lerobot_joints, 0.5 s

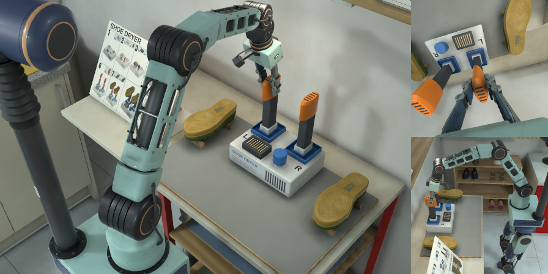R joints -14 30 -3 78 -2 56 13, 650 114 274, 28 -1 -96, 0 100 -1, 30. Torso joints 452. Base. Camera -342 -641 1187, 51 54 -67, 71 -71 -3
{"j1.pos": -14.2, "j2.pos": 30.2, "j3.pos": -3.2, "j4.pos": 78.1, "j5.pos": -2.5, "j6.pos": 55.8, "j7.pos": 12.8, "grip.pos": 22, "t1.pos": 452.0, "forward.pos": 0.0, "left.pos": 0.0, "turn_left.pos": 0.0}

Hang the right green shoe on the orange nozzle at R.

{"j1.pos": -14.2, "j2.pos": 30.0, "j3.pos": -3.2, "j4.pos": 78.4, "j5.pos": -2.5, "j6.pos": 55.7, "j7.pos": 12.8, "grip.pos": 36, "t1.pos": 452.1, "forward.pos": 0.1, "left.pos": 0.0, "turn_left.pos": 0.0}
